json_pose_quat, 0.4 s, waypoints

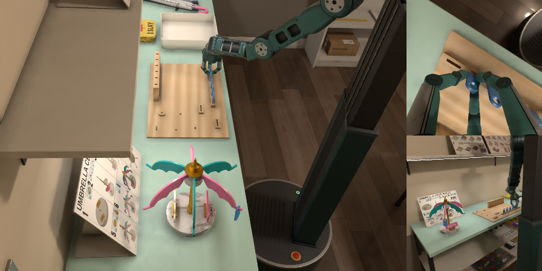R 493 -329 43, 4 -18 -98, -25 95 -18, 14, tips 0 -24 152, 10 6 153, -9 5 154. Base. Camera 317 1183 1183, 8 -69 -72, -98 -19 7
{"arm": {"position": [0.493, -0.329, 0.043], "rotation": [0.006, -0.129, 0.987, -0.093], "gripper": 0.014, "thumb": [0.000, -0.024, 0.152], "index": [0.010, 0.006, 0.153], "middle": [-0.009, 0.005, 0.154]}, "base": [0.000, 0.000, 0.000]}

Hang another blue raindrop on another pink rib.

{"arm": {"position": [0.493, -0.329, 0.048], "gripper": 0.000, "thumb": [0.000, -0.016, 0.150], "index": [0.001, 0.001, 0.147], "middle": [0.000, 0.000, 0.147]}}
